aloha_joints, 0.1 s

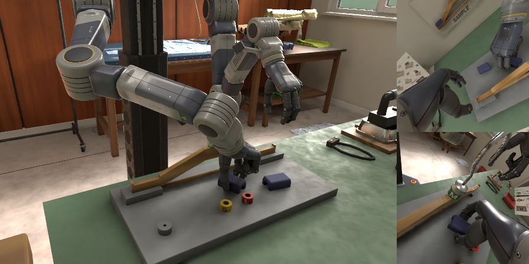R joints 16 69 -84 49 108 -76 -87, 527 -27 42, 0 0 -100, -38 92 0, 40, tips 15 19 124, 23 74 125, 6 74 125, -10 40 67, -21 39 60. L joints -13 23 6 119 -6 -105 3, 460 158 158, 0 0 -100, -100 0 0, 51, tips 15 -14 124, 23 -80 125, 6 -79 125, -10 -40 66, -21 -39 60. Torso joints 582. Base. Camera 1013 -424 455, -78 47 -42, 51 86 3
[-0.221, 0.399, 0.099, 2.080, -0.110, -1.832, 0.051, 0.53, 0.015, -0.014, 0.124, 0.023, -0.080, 0.125, 0.006, -0.079, 0.125, -0.010, -0.040, 0.066, -0.021, -0.039, 0.060, 0.276, 1.205, -1.467, 0.848, 1.883, -1.322, -1.521, 0.41, 0.015, 0.019, 0.124, 0.023, 0.074, 0.125, 0.006, 0.074, 0.125, -0.010, 0.040, 0.067, -0.021, 0.039, 0.060, 0.582, 0.000, 0.000, 0.000]

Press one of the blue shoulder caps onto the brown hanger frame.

[-0.221, 0.399, 0.099, 2.080, -0.110, -1.832, 0.051, 0.53, 0.015, -0.014, 0.124, 0.023, -0.079, 0.125, 0.006, -0.079, 0.125, -0.010, -0.040, 0.066, -0.021, -0.039, 0.059, 0.276, 1.205, -1.467, 0.848, 1.883, -1.323, -1.521, 0.35, 0.015, 0.022, 0.124, 0.023, 0.070, 0.125, 0.006, 0.070, 0.125, -0.010, 0.040, 0.067, -0.021, 0.040, 0.059, 0.582, 0.000, 0.000, 0.000]
